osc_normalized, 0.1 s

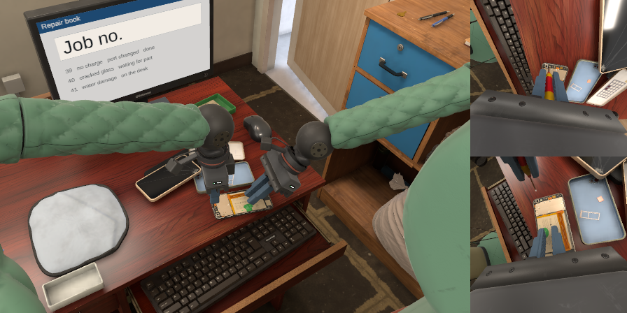R 608 -194 31, 19 64 -74, 96 -28 0, 13. L 624 -97 78, -1 -2 -100, 94 -34 0, 13. Base. Camera 95 211 824, 58 -40 -71, -53 -85 4

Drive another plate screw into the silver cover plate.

[0.000, 0.000, 0.000, 0.000, 0.000, 0.000, 0.76, -0.009, -0.016, 0.003, -0.001, -0.001, 0.307, 1.00, 0.000, 0.000, 0.000]
